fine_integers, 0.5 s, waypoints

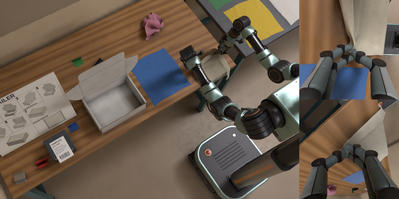R 550 -96 854, 0 32 -95, -85 50 17, 0, tips 0 -12 143, 12 -2 144, -12 -2 146. L 550 89 848, 0 -35 -94, -100 0 0, 0, tips 0 10 142, 12 1 145, -12 11 141. Base. Camera 19 848 2476, 28 -25 -93, -54 -84 6
55009,-9643,85386,-14349,25803,4262,0,0,-1244,14306,1151,-189,14433,-1151,-164,14591,55027,8923,84763,20221,-20307,3617,0,0,1031,14228,1152,84,14471,-1152,1087,14085,0,0,0

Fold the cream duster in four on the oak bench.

58542,-9686,84320,-13214,27131,3195,0,0,983,13033,1152,-1919,13375,-1152,-2077,13339,58533,9028,83708,20855,-20973,2637,0,0,-927,13092,1152,1795,13426,-1151,2191,13356,-5,30,0
